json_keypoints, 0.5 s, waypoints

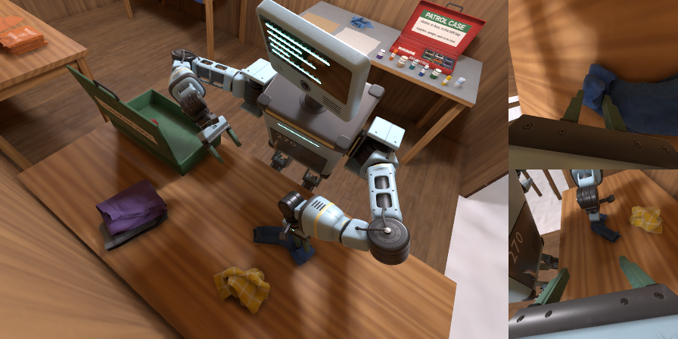R 326 -179 249, -1 77 -64, 100 -1 -3, 91. L 376 226 43, 14 56 -82, -20 -79 -57, 34. Base. Camera 785 160 941, -53 -26 -81, -57 81 11
{"right": {"points": [326.8, -271.6, 325.4, 270.0, -178.8, 250.3, 381.1, -180.0, 247.0]}, "left": {"points": [359.1, 159.3, 141.4, 370.3, 204.6, 27.5, 381.0, 247.7, 58.6]}, "base": [0.0, 0.0, 0.000]}

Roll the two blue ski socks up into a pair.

{"right": {"points": [326.8, -271.7, 325.6, 270.0, -178.9, 250.5, 381.1, -180.1, 247.2]}, "left": {"points": [361.7, 169.9, 154.3, 363.8, 178.5, 31.1, 377.2, 232.3, 48.9]}, "base": [-0.1, -0.1, 0.000]}
